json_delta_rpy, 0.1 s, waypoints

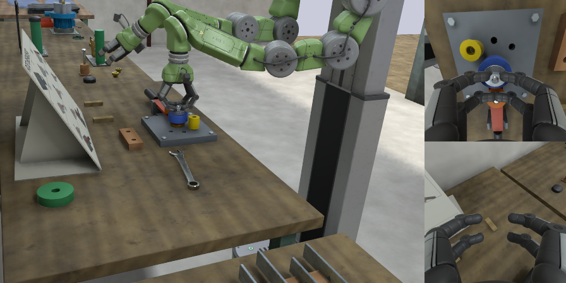R 706 -283 1060, 58 -46 -67, -62 -79 0, 39, tips 19 -27 130, 18 28 130, -18 27 130, -18 -28 130. L 552 -11 959, 0 0 -100, 100 -6 0, 13, tips 19 13 131, 18 -16 131, -18 -5 129, -18 5 129. Base. Camera 1018 1225 1424, -40 -83 -39, -91 41 7

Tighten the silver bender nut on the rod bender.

{"right": {"position": {"x": 0.7, "y": -0.6, "z": -0.6}, "rotation": {"roll": -0.1, "pitch": 0.1, "yaw": -0.3}, "index": {"index_x": 0.0, "index_y": 0.3, "index_z": -0.1}, "middle": {"middle_x": 0.0, "middle_y": 0.8, "middle_z": -0.1}, "ring": {"ring_x": 0.0, "ring_y": 0.2, "ring_z": -0.1}}, "left": {"position": {"x": -1.4, "y": -1.9, "z": -3.8}, "rotation": {"roll": -0.3, "pitch": 0.4, "yaw": -0.6}, "grip": 0.00, "thumb": {"thumb_x": -1.0, "thumb_y": -11.0, "thumb_z": -6.0}, "index": {"index_x": 0.0, "index_y": 18.1, "index_z": -9.0}, "middle": {"middle_x": 0.0, "middle_y": 14.0, "middle_z": -9.0}, "ring": {"ring_x": 0.0, "ring_y": -15.0, "ring_z": -9.0}}, "base": {"forward": 0.7, "left": 0.3, "turn_left": 0.0}}
